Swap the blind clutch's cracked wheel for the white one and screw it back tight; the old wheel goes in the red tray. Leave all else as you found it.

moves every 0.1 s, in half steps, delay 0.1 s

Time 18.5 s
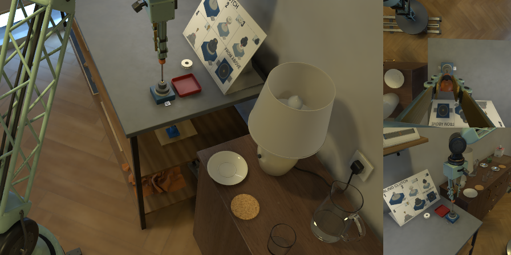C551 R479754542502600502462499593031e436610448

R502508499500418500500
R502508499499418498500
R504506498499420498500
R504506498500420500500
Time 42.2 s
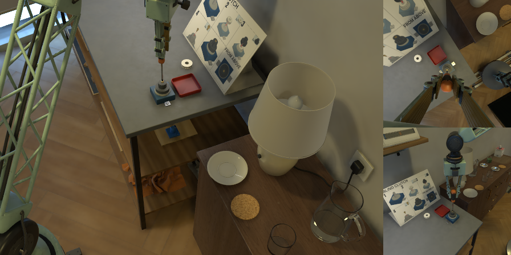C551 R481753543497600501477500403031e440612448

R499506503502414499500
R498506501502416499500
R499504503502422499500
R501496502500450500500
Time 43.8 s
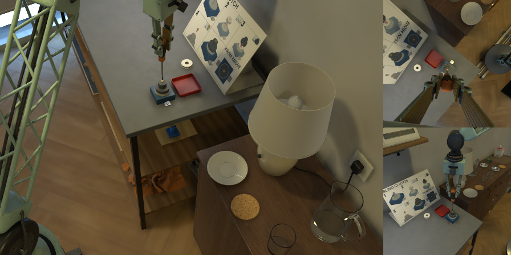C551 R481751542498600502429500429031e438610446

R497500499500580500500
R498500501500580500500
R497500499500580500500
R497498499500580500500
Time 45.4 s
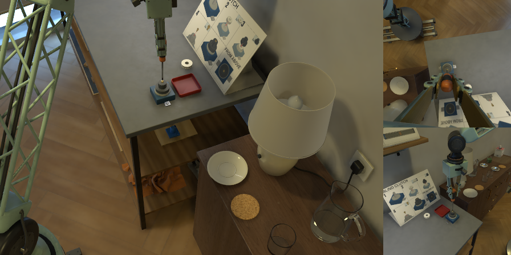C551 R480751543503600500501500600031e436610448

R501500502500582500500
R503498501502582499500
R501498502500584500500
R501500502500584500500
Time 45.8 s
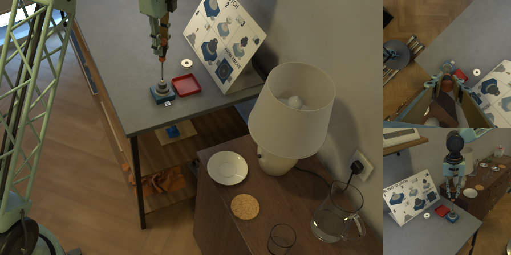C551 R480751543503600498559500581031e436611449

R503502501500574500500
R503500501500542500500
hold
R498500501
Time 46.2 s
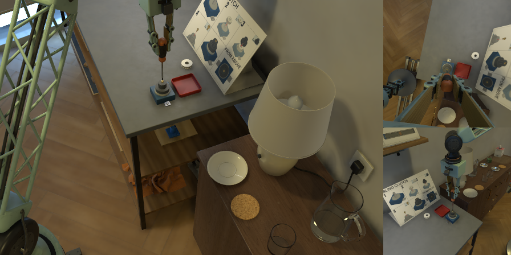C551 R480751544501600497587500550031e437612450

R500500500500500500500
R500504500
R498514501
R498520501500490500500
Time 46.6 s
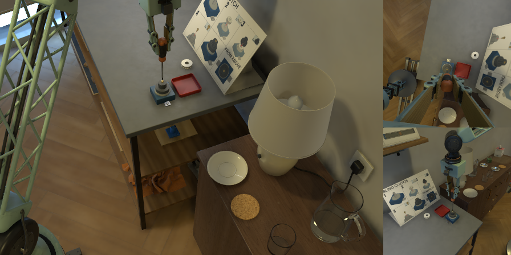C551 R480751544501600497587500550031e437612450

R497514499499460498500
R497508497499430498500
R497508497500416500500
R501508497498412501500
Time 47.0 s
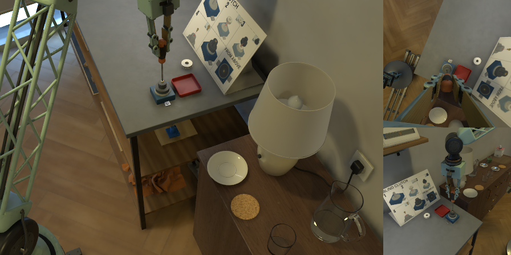C551 R479753544503600498571500571031e436612451

R501508497498414501500
R501508497500416500500
R500508496499418498500
R501508497499418498500
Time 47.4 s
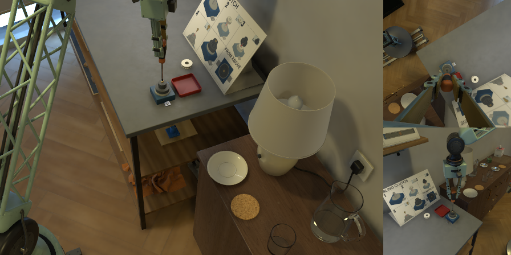C551 R479753543503600499508500600031e436611449

R501508497500418500500
R503508497500418500500
R503508497502420499500
R501508497501420497500
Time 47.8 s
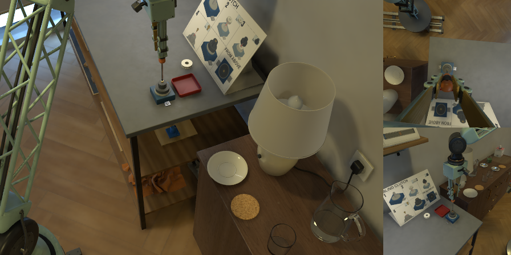C551 R479753543503600501457500590031e436610448

R502508499499420498500
R502508499500420500500
R504508498500420500500
R502508499502420499500
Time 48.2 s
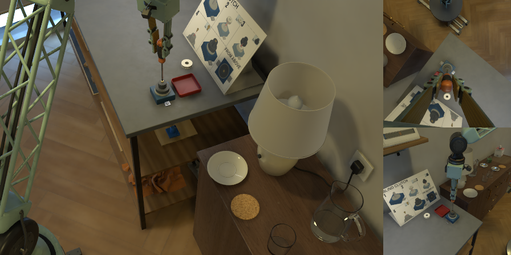C551 R480753542502600503411500545031e437609446

R502508499500422500500
R502508499500422500500
R504508498500420500500
R502506499500420500500
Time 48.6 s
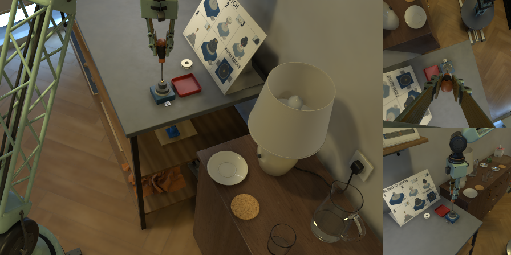C551 R480753542500600504401500489031e438609446

R503506501500420500500
R503506501500420500500
R503506501500420500500
R503506501500418500500
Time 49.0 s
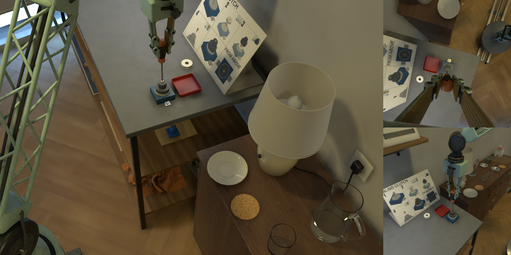C551 R481753542498600503423500436031e439611447

R500506500502418499500
R501506502502418499500
R501506502500416500500
R502506504500414500500
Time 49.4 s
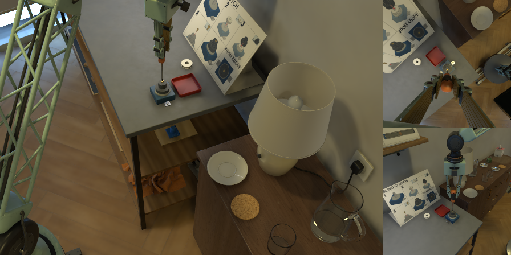C551 R481753542496600502465500406031e440611448

R501506502502414499500
R498506501502414499500
R499506503502418499500
R499496503500446500500
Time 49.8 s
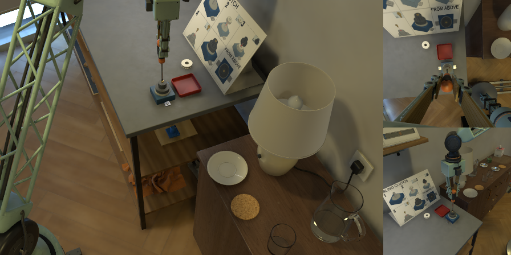C551 R481753543496600499534500406031e440613450

R500488500500478500500
R500486500
hold
R500498500
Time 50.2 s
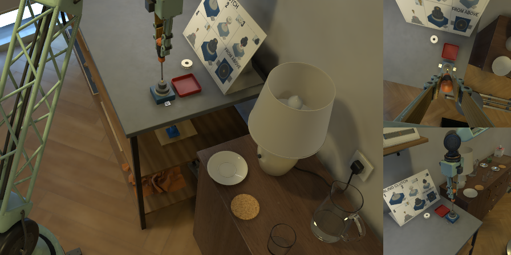C551 R481751543496600499549501413031e440613450

hold
hold
hold
R496488502501502497500
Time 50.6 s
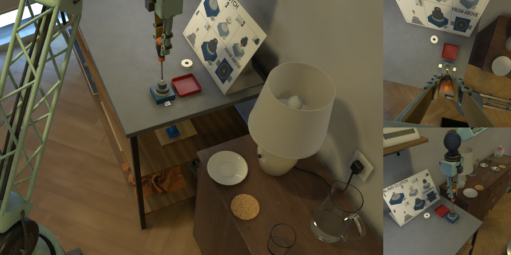C551 R481751543496600498549500413031e440613449

R491478504501504493500
R477480507504508483500
R465494515507512475500
R452506520509516468500
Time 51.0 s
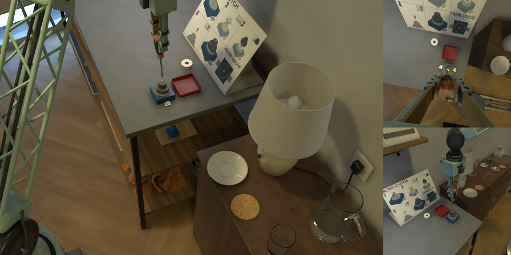C551 R477748545506600502544499410031e433608447

R448516521510518466500
R447526524510516466500
R447530524510514468500
R448534526512512467500
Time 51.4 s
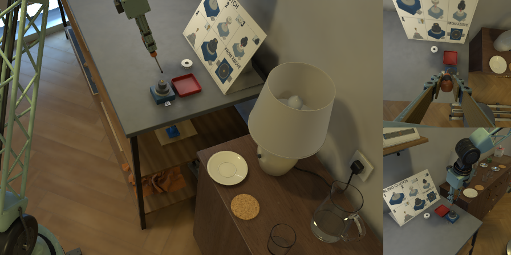C551 R466753549530595507532496405031e418606449

R450538525512512467500
R450540525514508466500
R452544524513506464500
R453548522513504464500
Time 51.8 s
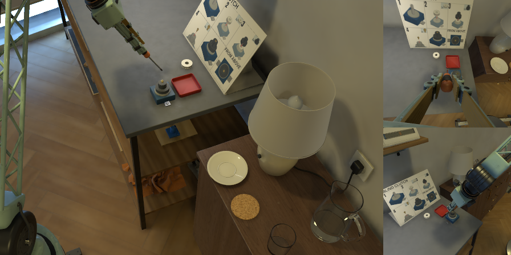C551 R456761554553584513525499403031e404611457

R455554523513502464500
R459558521513498464500
R461560521515494463500
R466560516515492463500
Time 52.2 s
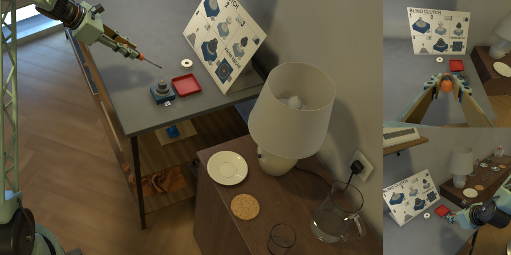C551 R448773559572567521525503403031e390623470

R469562515513490464500
R475564513511488465500
R480566508511486465500
R485564506511484465500
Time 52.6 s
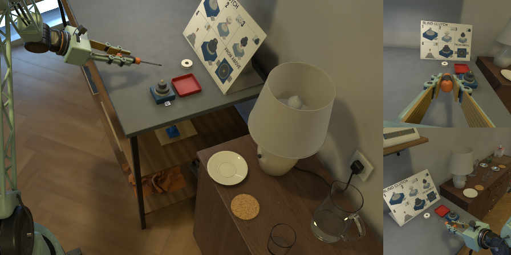C551 R443784561583547531533504406031e380636481

R489564505511482465500
R495566504510482468500
R500568504510482468500
R501566502508484473500
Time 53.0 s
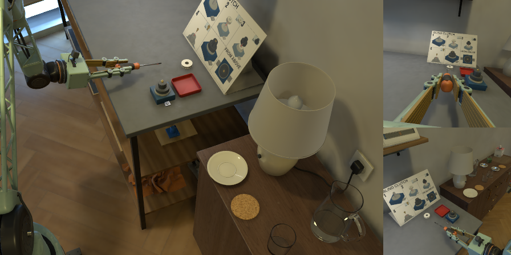C551 R441799562586522546547503412031e372666498

R501562502506486478500
R504548498504492488500
R504538500502498495527
R502520499
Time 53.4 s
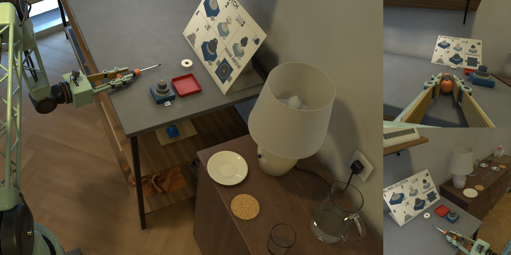C551 R441810563585510552553500415031e372682504

hold
R500502500
hold
hold
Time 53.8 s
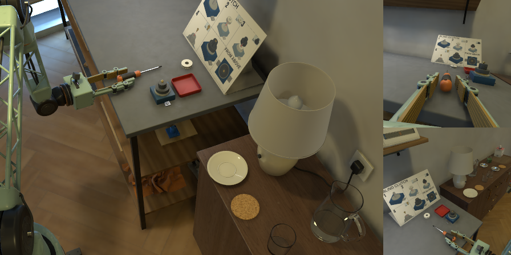C551 R441811563585510552552500415058e371685506

hold
hold
R500486500
R502470499498500501495
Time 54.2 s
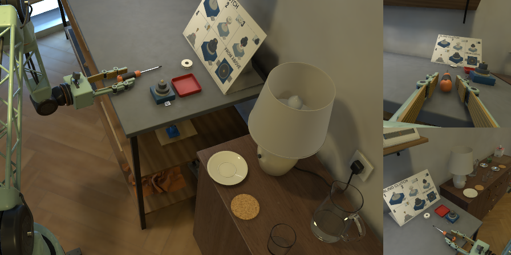C551 R441810563585511552552500415058e371684505

R507442495497500508500
R516424491494500516500
R525422487488502522500
R531440485484504528500
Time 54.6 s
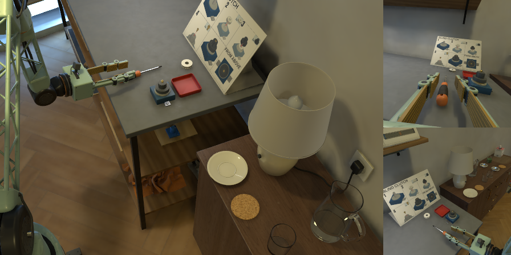C551 R444797561583521551552501415053e376663497

R534450484483506533500
R536452483484504535500
R536454483482504536500
R535458481480504536500
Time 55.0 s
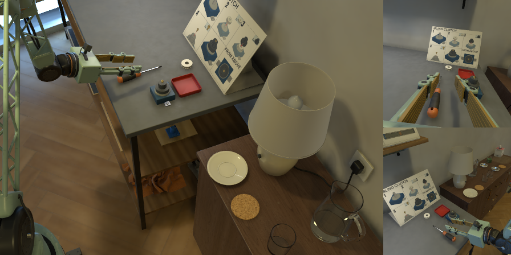C551 R451788558578542546550502413053e385643486

R535462481481504538500
R539468479481504538500
R537476480481504538500
R534482484482502536500
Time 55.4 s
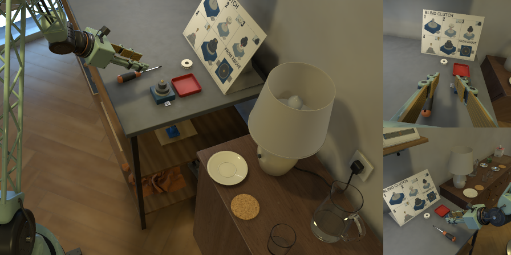C551 R459780553564568535546502411053e401619466

R532486484485502532500
R529492486486502530500
R525496487487502527500
R524498490488502524500
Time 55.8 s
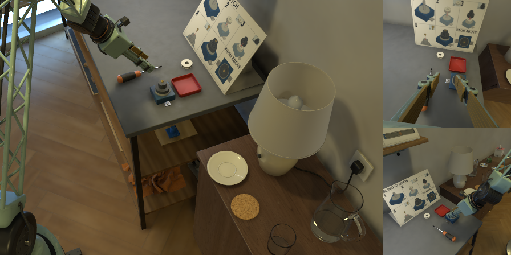C551 R465778551548583526544503410053e412613458

R523500488490502522500
R522504486490502522500
R521506489490502522500
R522506486488502524500
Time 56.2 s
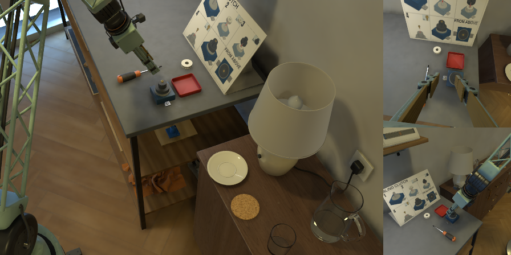C551 R470778548536592519542502409053e421613456

R524508486487502525500
R526510485487502527500
R528518484486502530500
R534528482483502533500
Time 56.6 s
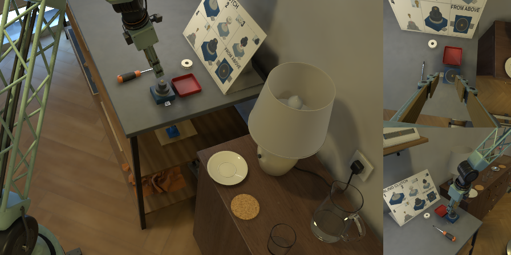C551 R475779546521597511541501409053e428615456

R531552485485502532500
R523574488489502526500
R511572491494502516500
R505554496
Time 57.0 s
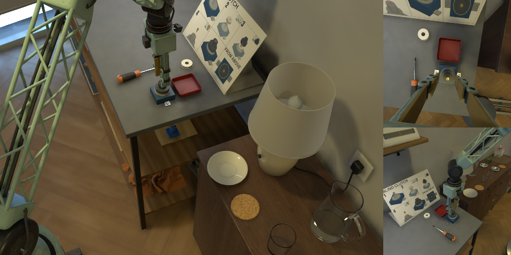C551 R480791543501600500539500408053e443625462

R499524498
R499508498
R499502498
R499500498500500500472
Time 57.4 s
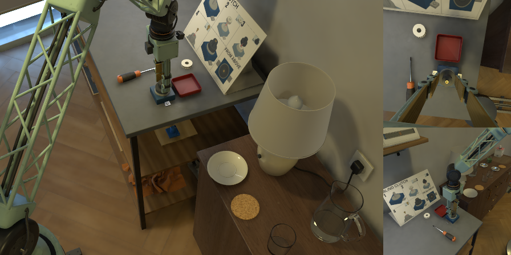C551 R481796543500600500539500408053e446630465

hold
hold
R500500500
hold
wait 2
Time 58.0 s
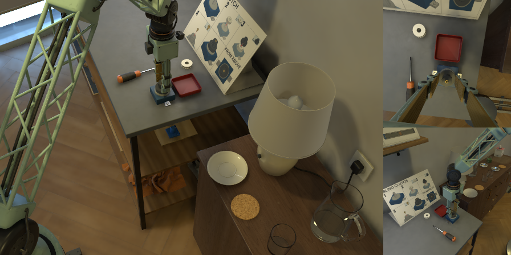C551 R481796543499600500539500408053e446630465

hold
hold
hold
hold
